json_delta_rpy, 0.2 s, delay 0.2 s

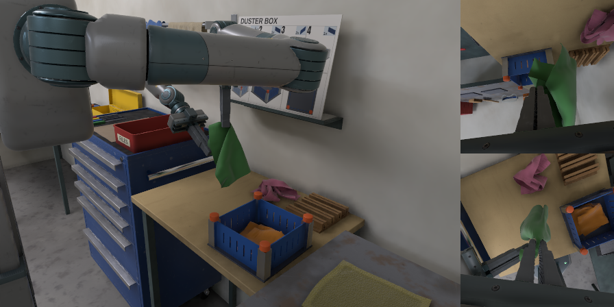R 531 -12 1148, 0 -1 -100, -37 -93 0, 8. L 494 26 1049, 7 -85 -53, 100 9 0, 2. Base. Camera -32 -847 1428, 54 77 -36, 82 -57 1

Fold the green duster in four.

{"right": {"grip": 0.04}, "left": {"position": {"x": -0.3, "y": 3.4, "z": 4.6}, "rotation": {"roll": 0.8, "pitch": -0.1, "yaw": 0.0}, "grip": 0.00}}
